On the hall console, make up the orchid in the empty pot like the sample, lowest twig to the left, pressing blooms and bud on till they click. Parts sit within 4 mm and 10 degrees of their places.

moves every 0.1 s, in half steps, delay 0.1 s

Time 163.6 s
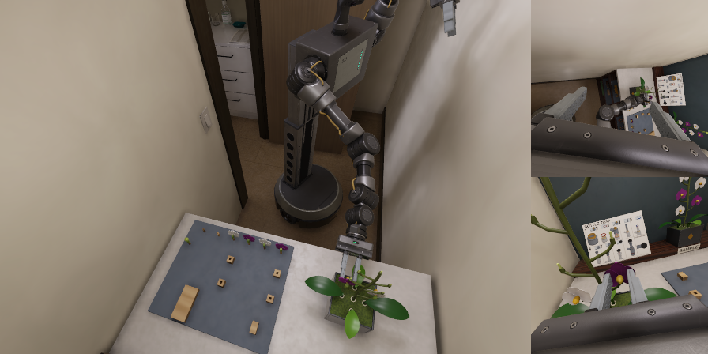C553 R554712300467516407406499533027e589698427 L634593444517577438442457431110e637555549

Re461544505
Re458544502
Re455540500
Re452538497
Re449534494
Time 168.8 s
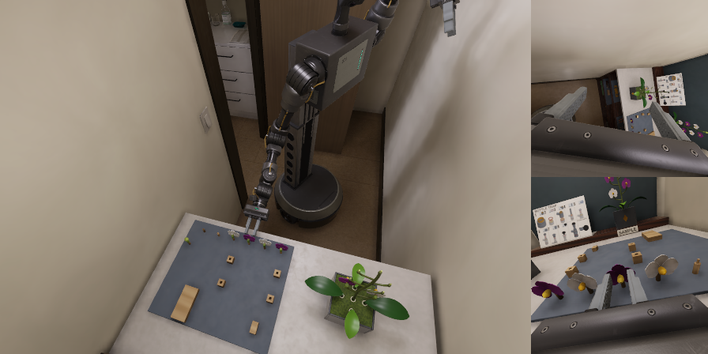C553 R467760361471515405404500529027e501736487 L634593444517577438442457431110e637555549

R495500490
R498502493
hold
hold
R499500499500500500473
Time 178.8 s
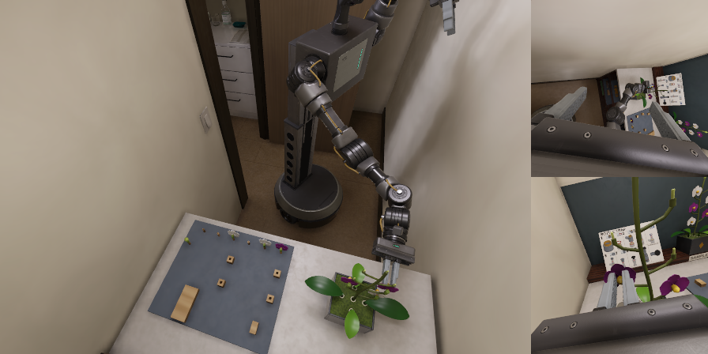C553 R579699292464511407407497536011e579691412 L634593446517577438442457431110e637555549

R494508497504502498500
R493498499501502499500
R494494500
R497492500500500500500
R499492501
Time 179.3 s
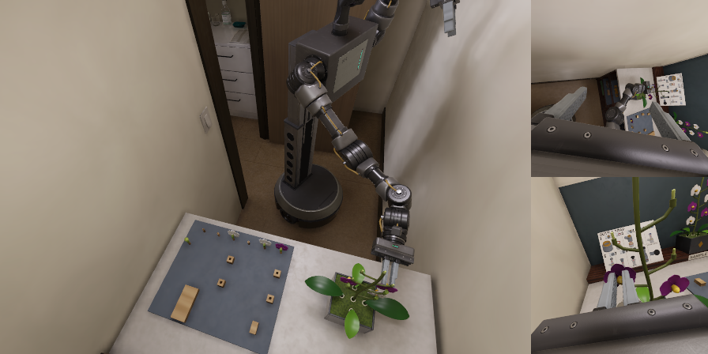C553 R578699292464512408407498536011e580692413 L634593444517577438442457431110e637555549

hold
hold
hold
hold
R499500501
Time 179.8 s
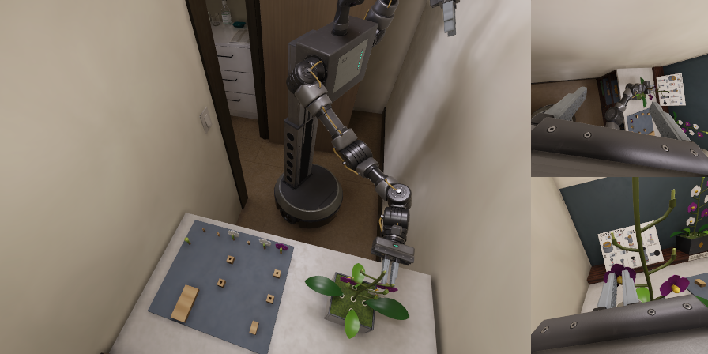C553 R578698292464511407407498536011e579692413 L634593444517577438442457431110e637555549

R496500502503502500500
R493502502503502497500
R492504503504500496500
R495506503
R497506503
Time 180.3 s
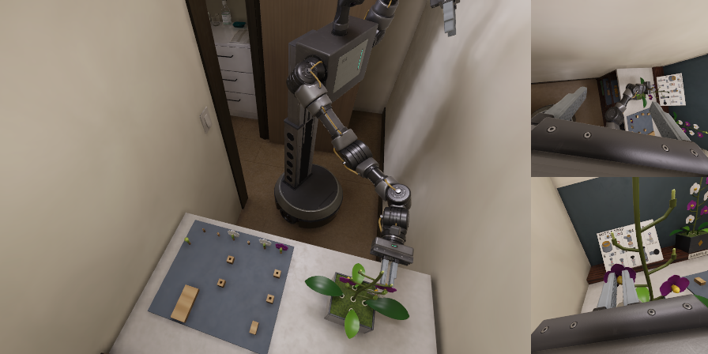C553 R577698292464513408407500536011e579692413 L634593444517577438442457431110e637555549

hold
R499504501503502500516
hold
hold
hold
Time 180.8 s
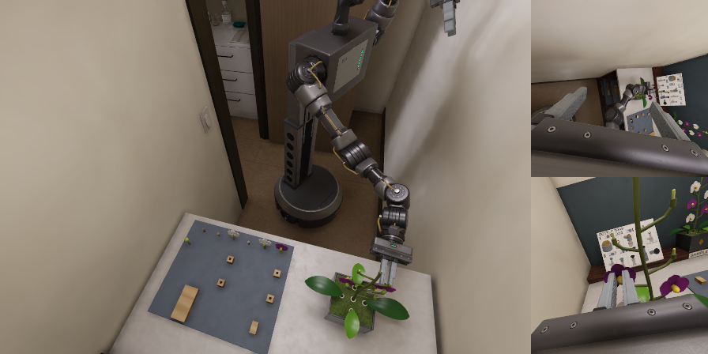C553 R577699292464513408407500536024e579693414 L634593444517577438442457431110e637555549

R501498501
R505496507
R506496514
R506496527
R503494538500498500500
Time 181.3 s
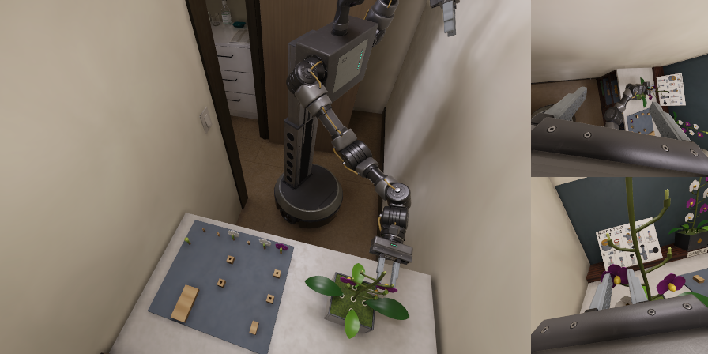C553 R577699293464514408407500537027e580695416 L634593444517577438442457431110e637555549

R490490550
R469488555497496500500
R444486560497494500500
R421484561497492500500
R409486563497492500500
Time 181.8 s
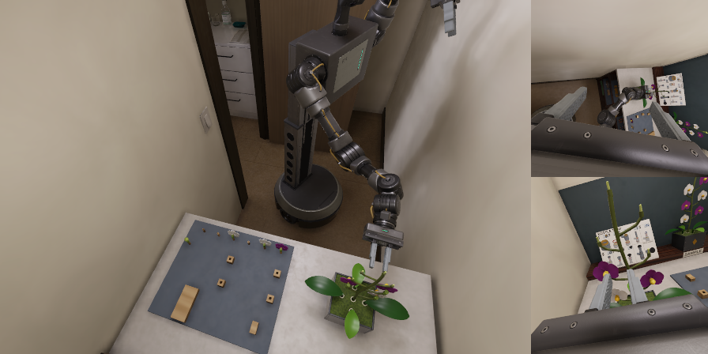C553 R572697305467514407406500534027e577707425 L634593444517577438442457431110e637555549

R403492563497494500500
R406506563497494500500
R411522560497496500500
R415542558
R418556558
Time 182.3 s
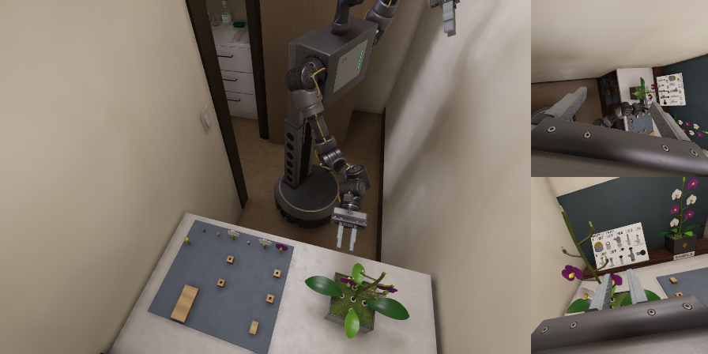C553 R548698322473512405404501528027e558728441 L634593444517577438442457431110e637555549

R420564557
R418566558
R417562557
R413558559
R408552557
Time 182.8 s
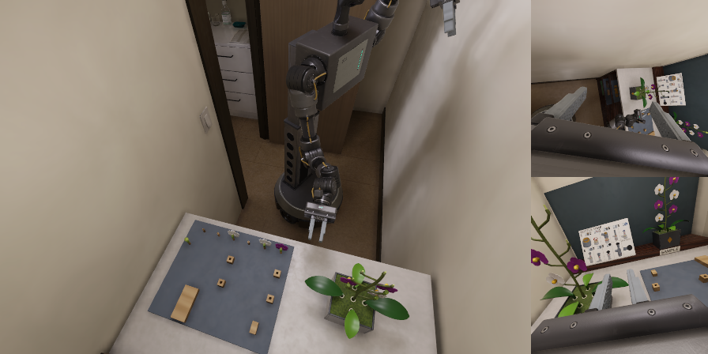C553 R530712334472512405404501528027e542737455 L634593444517577438442457431110e637555549

R407548556
R404544553
R402544555
R404544556501502501500
R403544558
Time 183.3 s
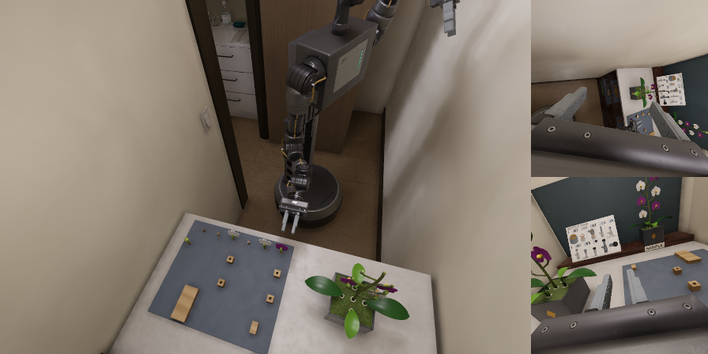C553 R506724348472512405404501528027e519740474 L634593444517577438442457431110e637555549

R403542558
R404544556501500499500
R404546556
R402544555
R401544556501500501500
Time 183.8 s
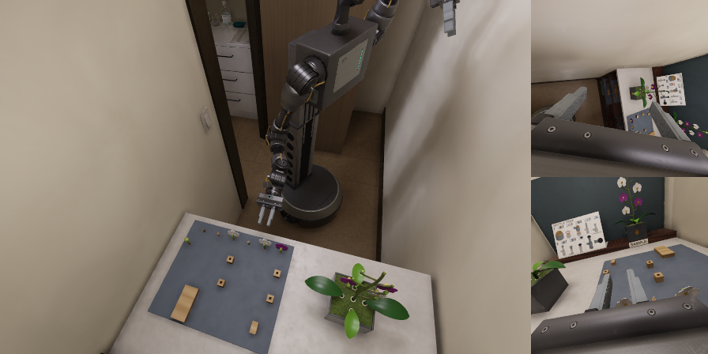C553 R483735362472513405404501529027e499735491 L634593444517577438442457431110e637555549

R404544556
R409546553
R416548546500502500500
R432550528
R450552511
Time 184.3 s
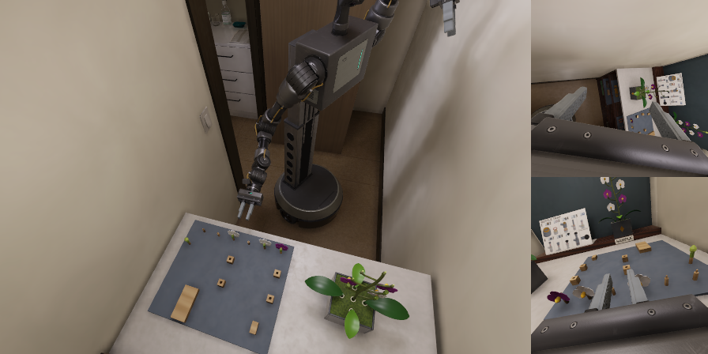C553 R457748376471513405404500529027e486727503 L634593444517577438442457431110e637555549

R470544492
R483536482
R493522481
R496510486
R498502493
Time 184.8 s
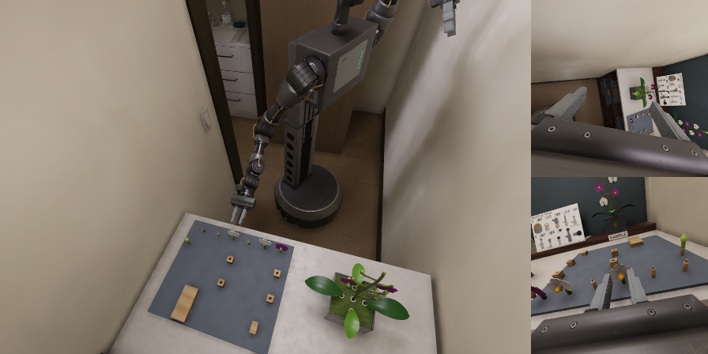C553 R451756374471513405404500529027e485728498 L634593444517577438442457431110e637555549

hold
hold
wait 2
R500504494503500500500
R498508487
R495512479501502501500
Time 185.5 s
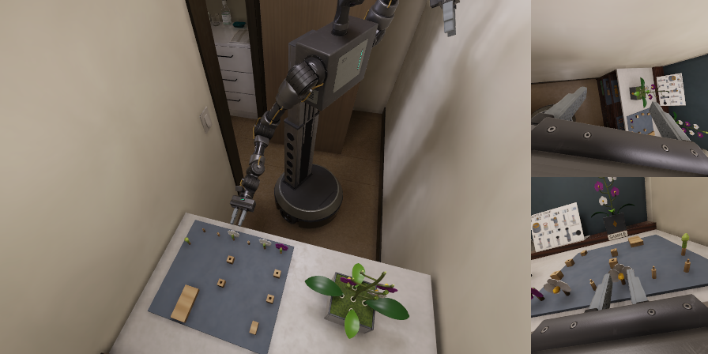C553 R451757373471514405404500529027e485728497 L634593444517577438442457431110e637555549

R491514474500504500500
R491514474
R493510478
R496504483
R496502486
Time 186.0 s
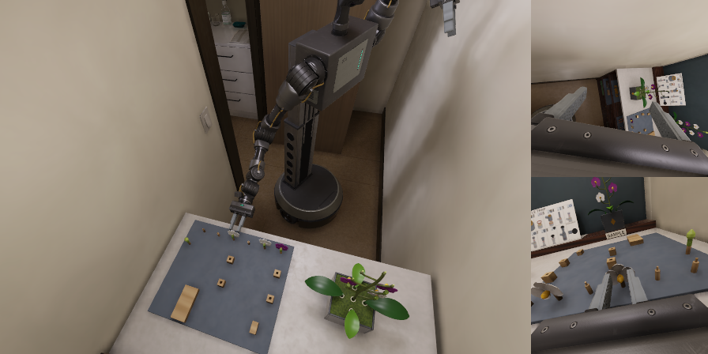C553 R449760367469514406405500531027e485729490 L634593444517577438442457431110e637555549

R498502490
R498502493
R498500496
hold
R499500499501500501473
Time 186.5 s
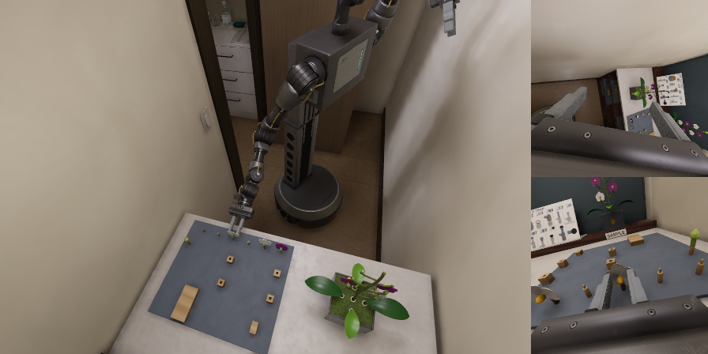C553 R449760365469514406405500531027e485729488 L634593444517577438442457431110e637555549

hold
hold
hold
hold
R500498500
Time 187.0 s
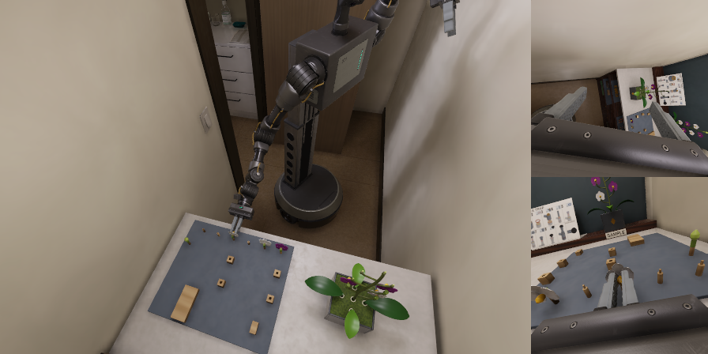C553 R449760364469514406405499531010e485729488 L634593444517577438442457431110e637555549

R500492500
R500482500
R500470500
R501454501
R503440503
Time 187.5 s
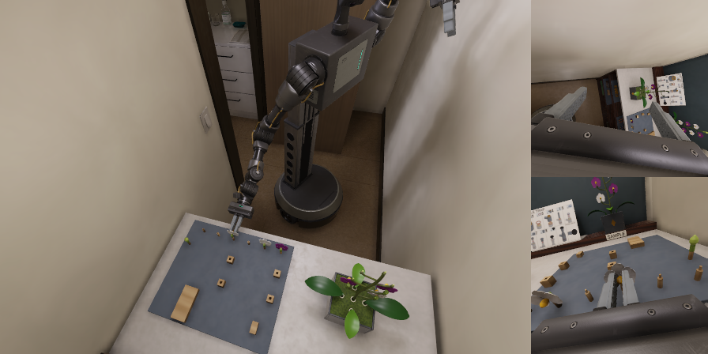C553 R449756364469515406405499531011e484729489 L634593444517577438442457431110e637555549

R511430499
R526426491499498499500
R546430479499496499500
R562438467
R577444456499494501500
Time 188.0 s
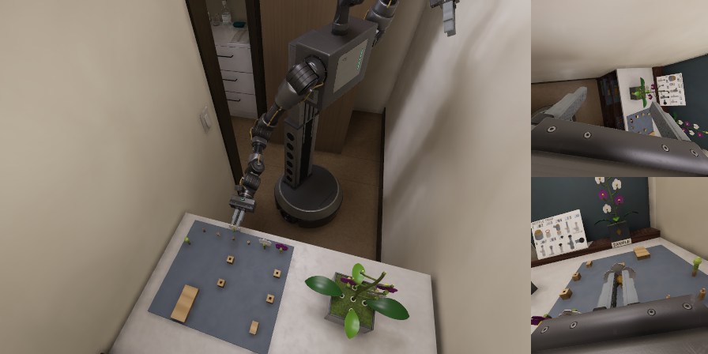C553 R455740362471515406405500530011e481727491 L634593444517577438442457431110e637555549

R587450451497494500500
R589452448497494500500
R591452447497494500500
R589450448499494501500
R589450448499494501500
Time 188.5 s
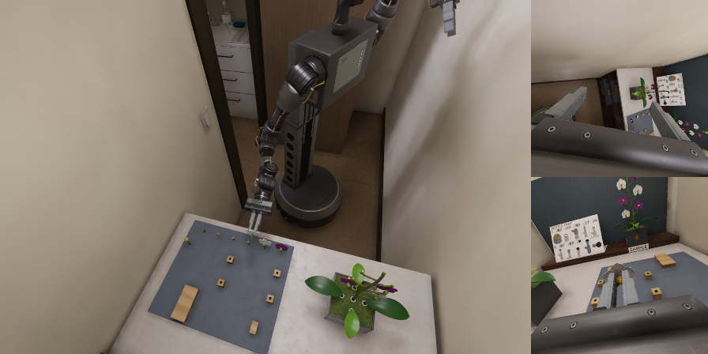C553 R476727350475513404403500525011e488731481 L634593444517577438442457431110e637555549

R591452450499494499500
R591452450499494499500
R589450448497494500500
R589450448499494501500
R589450448499494501500
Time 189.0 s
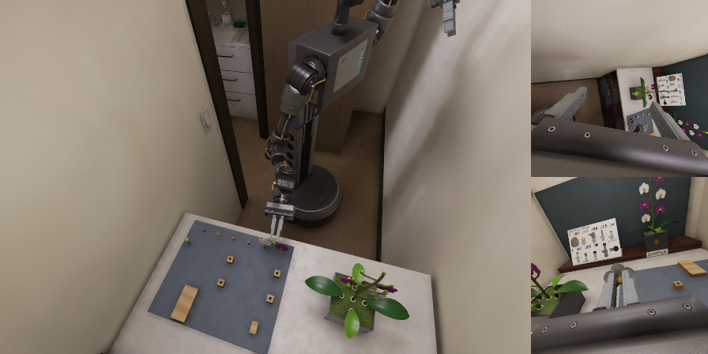C553 R498715337480511403402500521011e500735465 L634593444517577438442457431110e637555549

R588452450497494500500
R580456456497494500500
R569464462
R549472472500496500500
R533482481
